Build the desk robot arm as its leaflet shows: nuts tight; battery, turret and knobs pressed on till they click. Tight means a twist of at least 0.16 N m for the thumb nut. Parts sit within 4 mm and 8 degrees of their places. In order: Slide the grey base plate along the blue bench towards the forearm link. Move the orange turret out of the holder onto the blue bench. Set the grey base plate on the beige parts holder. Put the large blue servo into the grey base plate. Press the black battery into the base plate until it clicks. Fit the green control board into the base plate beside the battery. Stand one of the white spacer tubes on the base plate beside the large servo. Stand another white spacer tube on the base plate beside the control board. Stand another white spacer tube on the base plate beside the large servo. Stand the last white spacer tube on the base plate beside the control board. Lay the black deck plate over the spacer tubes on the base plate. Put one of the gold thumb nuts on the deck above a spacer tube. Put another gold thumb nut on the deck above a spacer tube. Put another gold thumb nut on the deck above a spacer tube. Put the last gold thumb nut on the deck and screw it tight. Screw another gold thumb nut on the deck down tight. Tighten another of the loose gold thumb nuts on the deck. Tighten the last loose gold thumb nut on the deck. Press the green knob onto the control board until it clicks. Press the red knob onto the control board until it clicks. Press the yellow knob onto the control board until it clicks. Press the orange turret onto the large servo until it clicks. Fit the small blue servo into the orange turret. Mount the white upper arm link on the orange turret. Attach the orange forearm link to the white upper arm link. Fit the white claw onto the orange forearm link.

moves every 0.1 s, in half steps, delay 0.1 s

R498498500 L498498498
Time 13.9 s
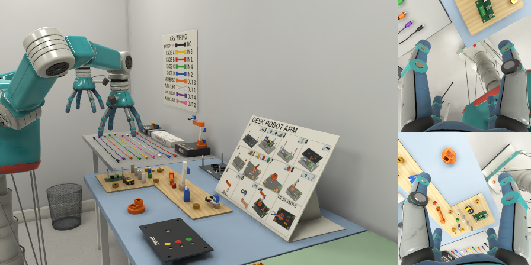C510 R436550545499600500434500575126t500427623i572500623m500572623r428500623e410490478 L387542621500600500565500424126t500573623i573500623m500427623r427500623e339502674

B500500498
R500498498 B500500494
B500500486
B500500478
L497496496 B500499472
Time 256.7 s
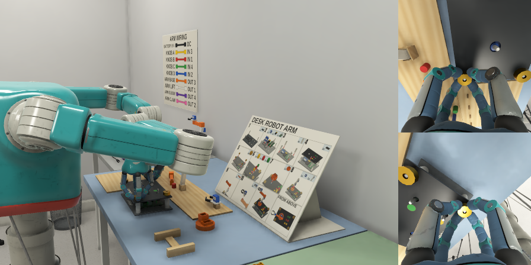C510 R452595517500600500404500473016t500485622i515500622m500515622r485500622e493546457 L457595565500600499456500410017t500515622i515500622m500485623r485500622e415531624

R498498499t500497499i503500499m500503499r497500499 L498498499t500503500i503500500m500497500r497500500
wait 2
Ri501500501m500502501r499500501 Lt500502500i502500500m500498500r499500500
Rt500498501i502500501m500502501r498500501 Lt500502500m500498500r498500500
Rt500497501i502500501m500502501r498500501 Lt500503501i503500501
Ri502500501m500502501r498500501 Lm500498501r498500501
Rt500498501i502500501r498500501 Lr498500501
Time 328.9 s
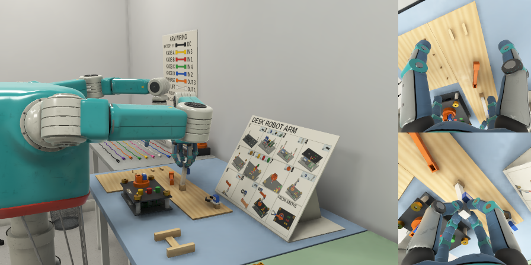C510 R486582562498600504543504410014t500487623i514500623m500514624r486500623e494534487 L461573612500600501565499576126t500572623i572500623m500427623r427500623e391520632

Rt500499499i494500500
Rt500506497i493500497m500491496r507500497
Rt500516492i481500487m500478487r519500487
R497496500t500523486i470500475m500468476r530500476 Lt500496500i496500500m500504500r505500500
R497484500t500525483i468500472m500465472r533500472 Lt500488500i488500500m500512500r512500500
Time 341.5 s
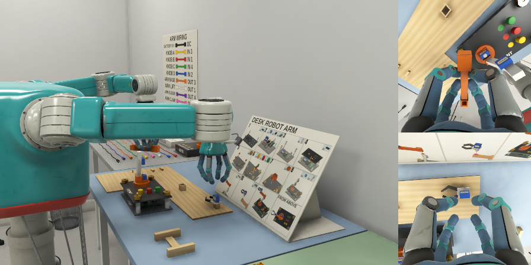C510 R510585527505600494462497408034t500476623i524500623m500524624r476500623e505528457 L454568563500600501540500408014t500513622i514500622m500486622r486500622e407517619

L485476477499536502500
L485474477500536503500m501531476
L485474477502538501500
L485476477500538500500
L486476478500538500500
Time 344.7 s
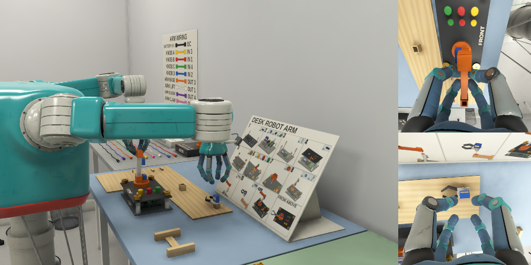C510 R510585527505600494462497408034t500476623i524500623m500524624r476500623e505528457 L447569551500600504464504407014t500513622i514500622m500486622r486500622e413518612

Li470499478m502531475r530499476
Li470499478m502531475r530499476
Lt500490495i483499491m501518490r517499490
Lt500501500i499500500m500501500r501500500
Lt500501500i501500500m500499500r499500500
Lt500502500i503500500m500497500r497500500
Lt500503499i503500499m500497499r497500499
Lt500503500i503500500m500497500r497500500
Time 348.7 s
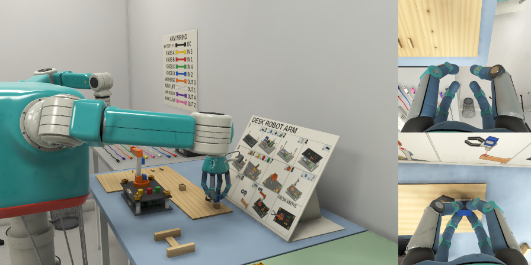C510 R511598526502600495468496405013t500487622i513500622m500514622r486500623e504536457 L408568610501600505464505407029t500521623i521500623m500478623r479500623e343515642

R499478502
R497464500
R496456502
R479454512
R452452525502502501500
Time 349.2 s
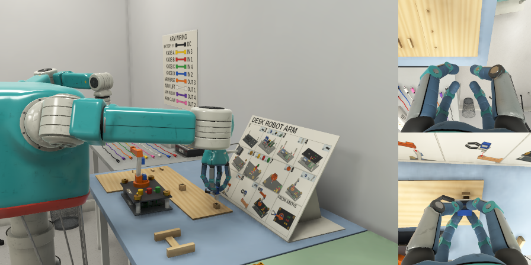C510 R510591527502600495467496406013t500487622i513500622m500514622r486500623e504532457 L408568610501600505465505407029t500521623i521500623m500478623r479500623e343515642

R431450537
R419452543502502501500
R417452546
R417452546502502501500
R415450545
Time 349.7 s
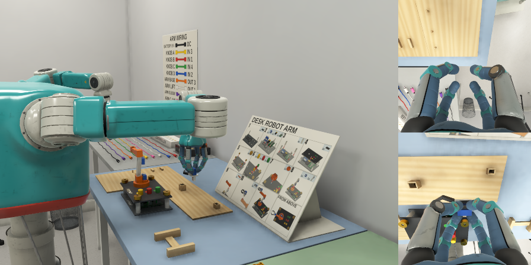C510 R491579537502600497466497406013t500487622i513500622m500514622r486500623e503527466 L408568610501600505465505407029t500521623i521500623m500478623r479500623e343515642

R415450545502502501500
R415450545502502501500
R417452546502502501500
R417452546504502501500t500520487m499469476
R418452544
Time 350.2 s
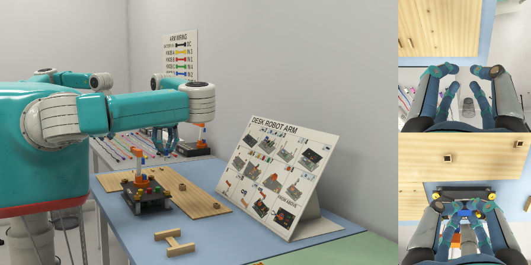C510 R469566550501600498464499407013t500487622i513500622m500514622r486500623e497521483 L408568610501600505465505407029t500521623i521500623m500478623r479500623e343515642

R418450544502502501500
R418452544502502501500
R426456540
R436462533502502501500
R450474525
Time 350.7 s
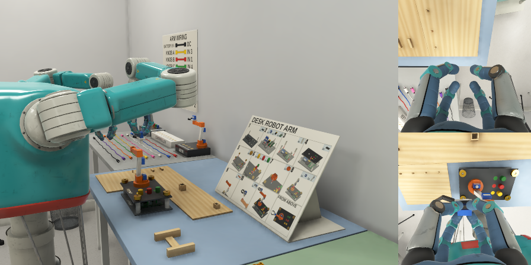C510 R448554562501600500463500407013t500487622i513500622m500514622r486500623e485513499 L408568610501600505465505407029t500521623i521500623m500478623r479500623e343515642

R465492517
R480506510503500500500
R490516503
R497514500
R498506499
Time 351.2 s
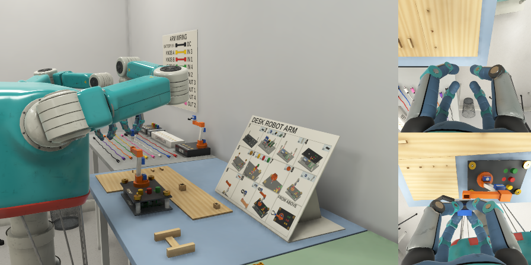C510 R441555565501600501462501407013t500487622i513500622m500514622r486500623e480511504 L408568610501600505464505407029t500521623i521500623m500478623r479500623e343515642

hold
Rt500519487i470501477m499469476r532501475
Ri470501477m499469476r532501475
R500498500497500500500i470501477m499469476r532501475
R500502500492502501500i470501477m499469476r532501475
R499506502489502502500i470501477m499469476r532501475
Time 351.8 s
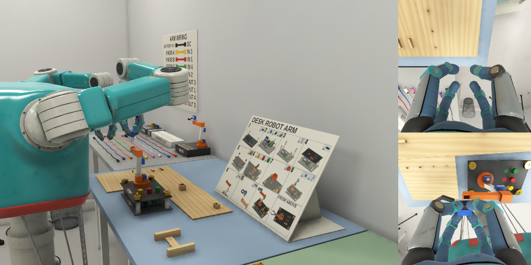C510 R441555565500600500462501407013t500487622i513500622m500514622r486500623e480512505 L408568610501600505465505407029t500521623i521500623m500478623r479500623e343515642

R500506503490500503500t500519488i470501477m498469476r532501475
R499506502492500501500i470501477m498469476r532501475
R500506500494500501500i470501477m498469476r532501475
R500504500497500500500i470501477m498469476r532501475
R498506499i470501477m498469476r532501475
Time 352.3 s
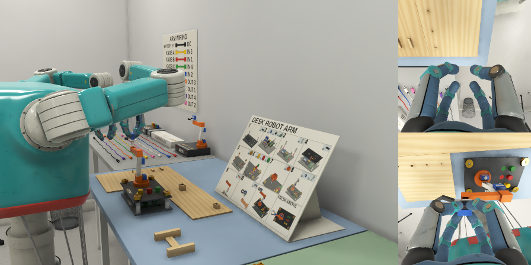C510 R441557566499600492462492408013t500487622i513500622m500514622r486500623e478513507 L408568610501600505465505407029t500521623i521500623m500478623r479500623e343515642

R498506499i470501477m498469476r532501475
R498508499i470501477m498469476r532501475
R498508499i470501477m498469476r532501475
R498508499i470501477m498469476r532501475
R498508499i470501477m498469476r532501475
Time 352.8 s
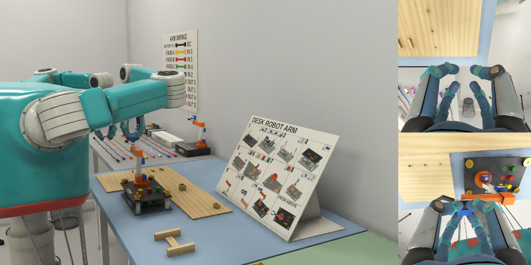C510 R441560565498600492462492408013t500487622i513500622m500514622r486500623e478515507 L408568610501600505464505407029t500521623i521500623m500478623r479500623e343515642

R498510499i470501477m498469476r532501475
R498508499i470501477m498469476r532501475
Ri470501477m498469476r532501475
R500500497i470501477m498469476r532501475
Ri470501477m498469476r532501475
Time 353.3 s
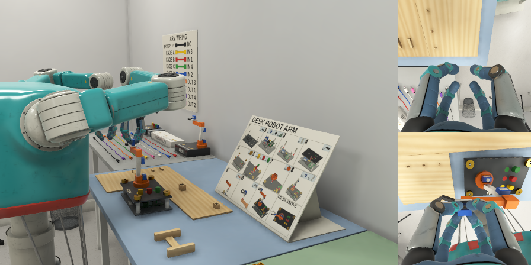C510 R441562566498600492462492408013t500487622i513500622m500514622r486500623e478516507 L408568610501600505464505407029t500521623i521500623m500478623r479500623e343515642

Rt499519488i470501477m498469476r532501475
R498498499t499519488i470501477m498469476r532501475
Rt499519488i470501477m498469476r532501475
Rt500510495i483501490m499482490r518501490
Rt500499500i499500500m500499500r501500500
Rt500499500i501500500m500501500r499500500
Rt500498500i502500500m500503500r497500500
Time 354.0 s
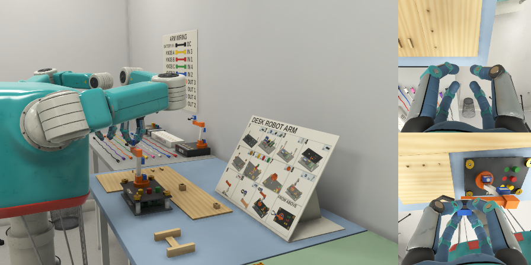C510 R441562565498600492462492408016t500485622i515500623m500515623r485500623e478516507 L408568610501600505465505407029t500521623i521500623m500478623r479500623e343515642

Rt500497499i503500499m500503499r497500499
Ri503500500m500503500r497500500
Rt500497500i503500500m500503500r497500500
Rt500499500i503500500m500502500
R498488499t500491501i510500500m500509500r491500500
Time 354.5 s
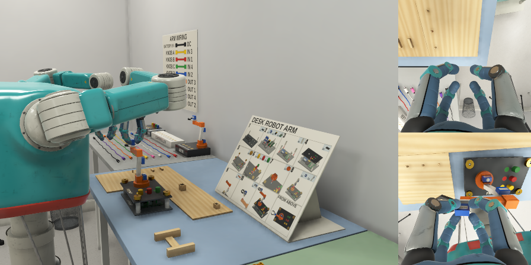C510 R441563565498600492462492408024t500482622i518500623m500519623r481500623e478516507 L408568610501600505464505407029t500521623i521500623m500478623r479500623e343515642

R498472499t500482501i518500500m500517500r483500500
R503458492t500479501i521500500m500521500r480500500
R513456479r484500500e511458481
R526462457t500492500m500509500e530460462
R541470433i504500500e550474438
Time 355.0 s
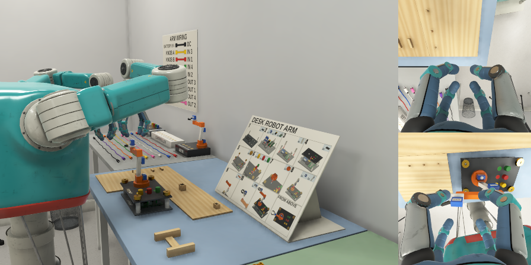C510 R443555562499600492462492408065t500460623i539500623m500539623r461500623e479511505 L408568610501600505464505407029t500521623i521500623m500478623r479500623e343515642

R552476414e560490425
R556478410e558480411
R555476411e548470407
R555474411e542478405
R556476410
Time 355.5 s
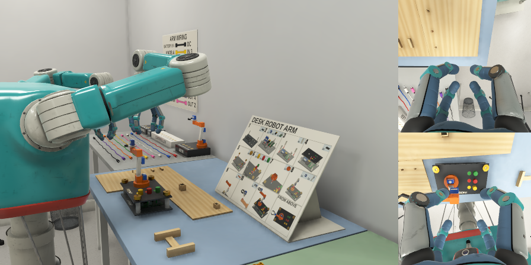C510 R458549540499600492461492408069t500459623i541500623m500541623r458500623e493504484 L408568610501600505465505407029t500521623i521500623m500478623r479500623e343515642

R556478410
R554478413498502499500
R551478416
R546480427
R538482438e498484424
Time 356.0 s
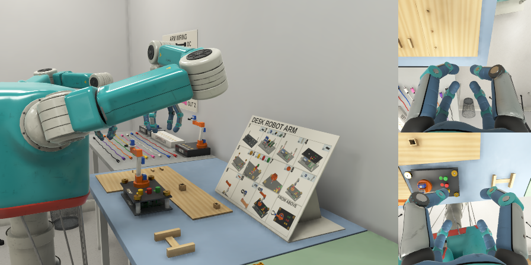C510 R473543516499600492461492408069t500459623i541500623m500541623r458500623e501502457 L408568610501600505465505407029t500521623i521500623m500478623r479500623e343515642

R527486456e492474440
R518490469
R510494483500500500500
hold
hold
